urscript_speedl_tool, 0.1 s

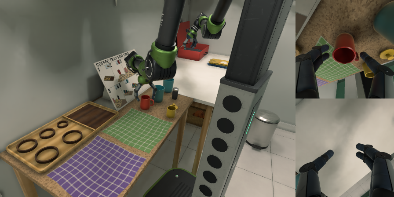R 361 342 1563, 0 96 29, 88 -14 45, 56, tips 0 -37 145, 12 36 147, -12 36 147. L 13 521 974, 5 98 -20, 97 0 26, 77, tips 0 48 145, 12 -47 147, -12 -47 147. Base. Camera 592, 2 47 88, 100 -5 0

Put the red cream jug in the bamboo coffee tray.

speedl(in_tool([0.000, 0.000, 0.000, 0.00, 0.00, 0.00]), a=5) # right
rq_move(142) # right
set_thumb([0.000, 0.000, 0.000]) # right
set_index([0.000, 0.000, 0.000]) # right
set_middle([0.000, 0.000, 0.000]) # right
speedl(in_tool([0.002, 0.001, 0.009, 0.00, 0.00, 0.00]), a=5) # left
rq_move(99) # left
set_thumb([0.000, 0.000, 0.000]) # left
set_index([0.000, 0.000, 0.000]) # left
set_middle([0.000, 0.000, 0.000]) # left
set_base([0.000, 0.000, 0.00])
